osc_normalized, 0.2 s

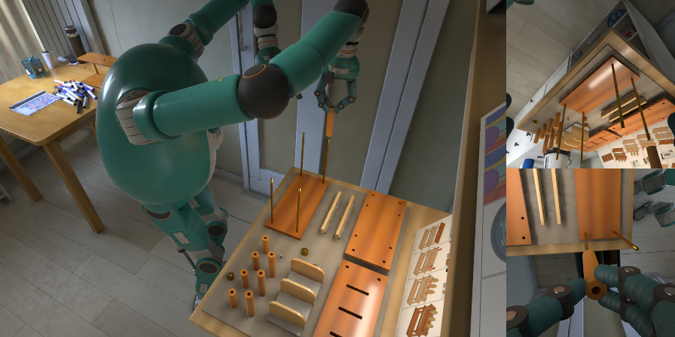R 480 -107 298, -4 4 -100, -90 43 5, 6, tips 0 -11 145, 12 11 146, -12 13 146. L 328 33 250, 12 -48 -87, 98 20 3, 126, tips 0 75 145, 12 -74 147, -12 -74 147. Base. Camera 323 -867 753, -6 75 -66, 100 4 -5

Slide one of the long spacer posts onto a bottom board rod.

[0.002, -0.003, -0.009, 0.002, 0.007, 0.000, 1.00, 0.000, 0.000, 0.000, 0.000, 0.000, 0.000, 0.000, 0.000, 0.000, 0.000, 0.000, 0.000, 0.000, 0.000, 0.000, -1.00, 0.000, 0.000, 0.000, 0.000, 0.000, 0.000, 0.000, 0.000, 0.000, 0.000, 0.000, 0.000]
